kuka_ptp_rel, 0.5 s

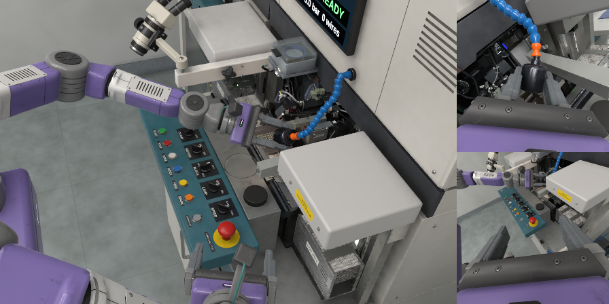R joints 31 19 -1 110 55 65 47, 447 -233 286, 39 82 -43, 90 -43 -1, 94. L joints 49 91 68 77 -29 -3 66, 718 134 128, 85 -50 -19, -49 -60 -63, 40. Torso joints 388. Camera 284 -613 922, 26 66 -71, 94 -34 2

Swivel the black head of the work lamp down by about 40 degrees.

R: PTP_REL {A1 -0.07, A2 0.03, A3 0.03, A4 -0.02, A5 0.01, A6 -0.08, A7 0.06}
L: PTP_REL {A1 1.06, A2 4.89, A3 5.46, A4 -2.85, A5 -2.93, A6 4.85, A7 -2.92}
L: GRIP(49.8)
